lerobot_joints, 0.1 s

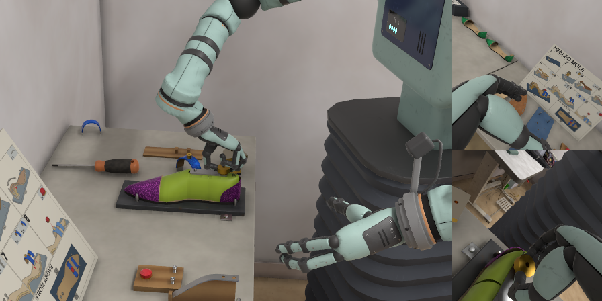R joints 54 46 -83 85 133 -94 -92, 329 -195 78, 0 0 -100, -95 30 0, 12, tips 15 22 91, 15 56 92, 5 36 57. L joints -22 40 26 130 90 -65 87, 353 343 312, 40 -84 -36, -80 -51 31, 81, tips 13 10 103, 18 -89 104, 3 -89 105. Torso joints 386. Base. Camera 624 959 769, -22 -85 -47, -97 23 5
{"right_j1.pos": 54.4, "right_j2.pos": 46.0, "right_j3.pos": -82.6, "right_j4.pos": 84.9, "right_j5.pos": 133.1, "right_j6.pos": -94.0, "right_j7.pos": -92.4, "right_grip.pos": 15, "right_thumb_x.pos": 14.5, "right_thumb_y.pos": 21.8, "right_thumb_z.pos": 90.6, "right_index_x.pos": 14.7, "right_index_y.pos": 56.1, "right_index_z.pos": 91.9, "right_middle_x.pos": 5.4, "right_middle_y.pos": 36.3, "right_middle_z.pos": 57.3, "left_j1.pos": -21.5, "left_j2.pos": 40.2, "left_j3.pos": 26.0, "left_j4.pos": 130.2, "left_j5.pos": 90.5, "left_j6.pos": -65.2, "left_j7.pos": 87.2, "left_grip.pos": 100, "left_thumb_x.pos": 12.7, "left_thumb_y.pos": 10.3, "left_thumb_z.pos": 103.3, "left_index_x.pos": 17.8, "left_index_y.pos": -89.0, "left_index_z.pos": 104.3, "left_middle_x.pos": 3.4, "left_middle_y.pos": -89.5, "left_middle_z.pos": 105.3, "t1.pos": 385.8, "forward.pos": 0.0, "left.pos": 0.0, "turn_left.pos": 0.0}

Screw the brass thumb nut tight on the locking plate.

{"right_j1.pos": 50.1, "right_j2.pos": 51.6, "right_j3.pos": -79.1, "right_j4.pos": 88.7, "right_j5.pos": 131.1, "right_j6.pos": -79.4, "right_j7.pos": -82.9, "right_grip.pos": 0, "right_thumb_x.pos": 15.0, "right_thumb_y.pos": 33.0, "right_thumb_z.pos": 86.4, "right_index_x.pos": 16.6, "right_index_y.pos": 43.9, "right_index_z.pos": 86.5, "right_middle_x.pos": 5.4, "right_middle_y.pos": 36.3, "right_middle_z.pos": 55.6, "left_j1.pos": -21.5, "left_j2.pos": 40.3, "left_j3.pos": 26.0, "left_j4.pos": 130.2, "left_j5.pos": 90.5, "left_j6.pos": -65.3, "left_j7.pos": 87.3, "left_grip.pos": 100, "left_thumb_x.pos": 12.7, "left_thumb_y.pos": 10.2, "left_thumb_z.pos": 103.3, "left_index_x.pos": 17.8, "left_index_y.pos": -89.0, "left_index_z.pos": 104.3, "left_middle_x.pos": 3.4, "left_middle_y.pos": -89.4, "left_middle_z.pos": 105.3, "t1.pos": 385.4, "forward.pos": 0.1, "left.pos": 0.0, "turn_left.pos": 0.0}
